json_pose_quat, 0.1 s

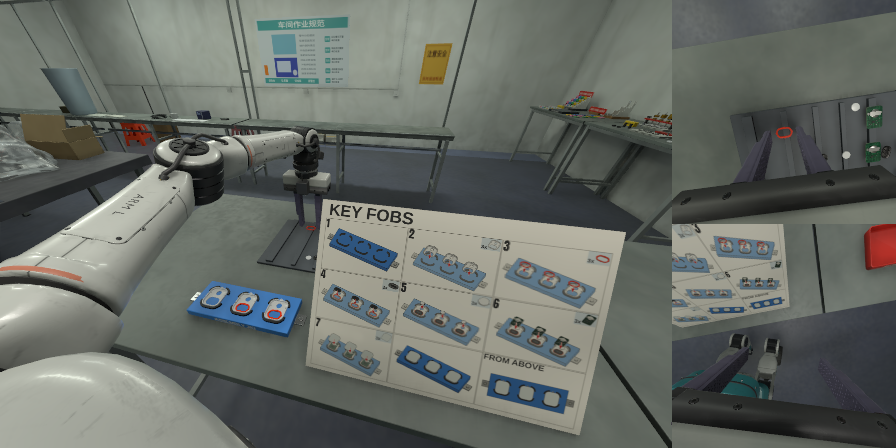R 300 -200 1072, 0 0 -100, 0 -100 0, 128. L 608 432 859, 0 0 -100, 32 -95 0, 45. Base. Camera 145 47 1264, 70 44 -57, 53 -85 0
{"right": {"position": [0.300, -0.200, 1.072], "rotation": [0.000, -1.000, 0.000, 0.000], "gripper": 0.128}, "left": {"position": [0.608, 0.432, 0.859], "rotation": [0.000, -0.987, -0.162, 0.000], "gripper": 0.045}, "base": [0.000, 0.000, 0.000]}

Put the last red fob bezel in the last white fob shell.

{"left": {"position": [0.609, 0.432, 0.850]}}
